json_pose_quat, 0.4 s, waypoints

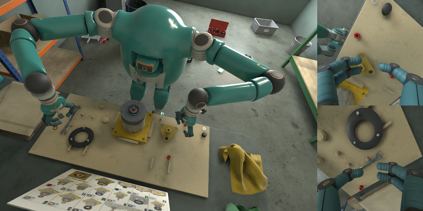R 490 -285 92, -1 1 -100, 85 -52 -1, 26, tips 0 -22 129, 12 21 131, -12 21 130. L 377 247 91, 0 0 -100, 85 53 0, 34, tips 0 26 130, 12 -25 130, -12 -25 130. Base. Camera 774 139 766, -59 -4 -81, -23 97 12
{"right": {"position": [0.490, -0.285, 0.092], "rotation": [0.004, -0.873, -0.487, 0.002], "gripper": 0.026, "thumb": [0.000, -0.022, 0.129], "index": [0.012, 0.021, 0.131], "middle": [-0.012, 0.021, 0.130]}, "left": {"position": [0.377, 0.247, 0.091], "rotation": [0.001, -0.486, -0.874, 0.001], "gripper": 0.034, "thumb": [0.000, 0.026, 0.130], "index": [0.012, -0.025, 0.130], "middle": [-0.012, -0.025, 0.130]}, "base": [0.000, 0.000, 0.000]}

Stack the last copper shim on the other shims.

{"right": {"position": [0.510, -0.343, 0.054], "rotation": [0.003, -0.861, -0.508, -0.001], "gripper": 0.027, "thumb": [0.000, -0.023, 0.129]}, "left": {"index": [0.012, -0.024, 0.130]}}
